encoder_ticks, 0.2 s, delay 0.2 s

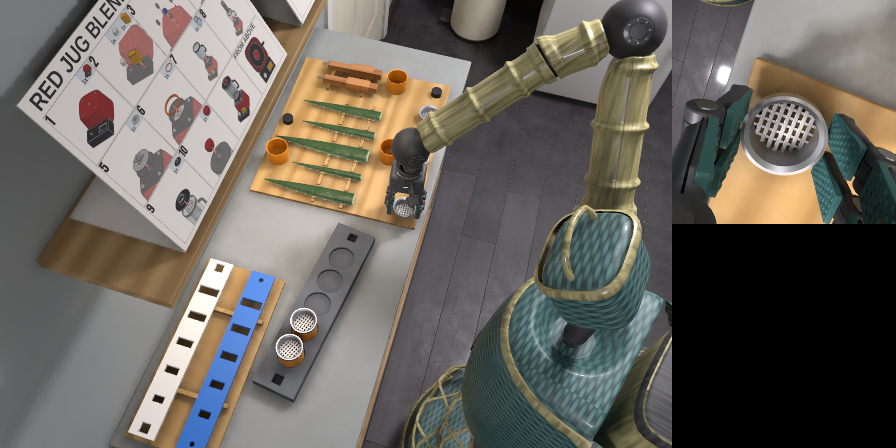R joints 160 30 26 131 -45 -55 115, 523 -179 903, -2 -2 -100, 91 42 -3, 56. Torso joints 434. Base. Camera 145 605 2223, 31 -41 -86, -80 -60 0
3874,2387,2348,3534,1538,1427,3359,56,434,0,0,2048

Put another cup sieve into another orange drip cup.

3878,2390,2351,3531,1542,1417,3357,51,434,0,0,2048
